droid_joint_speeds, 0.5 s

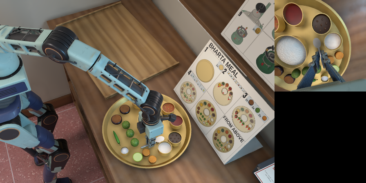R joints 50 67 7 58 -6 56 -44, 476 -475 25, 1 2 -100, 0 -100 -2, 7. Torso joints 407. Base. Camera 181 -1020 1151, 25 56 -79, 91 -41 -1

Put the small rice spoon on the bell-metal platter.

[0.00, -0.02, 0.00, 0.00, 0.00, 0.02, 0.00, 0.88, 0.000, 0.000, 0.000, 0.000]
